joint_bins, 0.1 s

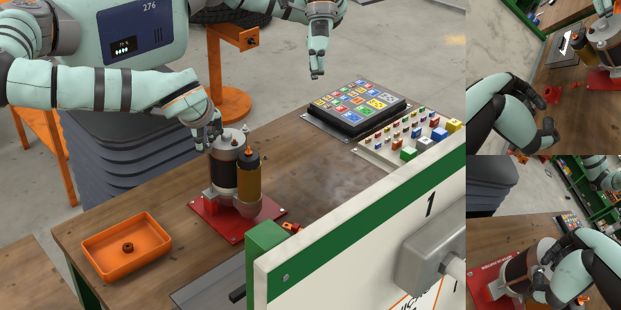R joints 96 53 -87 100 150 -66 -45, 420 -48 179, 0 0 -100, -41 91 0, 6, tips 14 26 91, 15 53 92, 5 36 62. L joints 47 59 -11 122 -140 111 159, 444 213 252, 0 0 -100, -77 64 0, 6, tips 14 -26 91, 15 -52 92, 5 -37 62. Torso joints 278. Base. Camera 1133 -520 795, -64 48 -60, 62 79 -3

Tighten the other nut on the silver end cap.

128 128 128 128 128 128 128 0 128 129 128 128 127 128 128 128 128 128 128 128 128 128 128 128 19 128 128 128 128 128 128 128 128 128 128 128 128 128
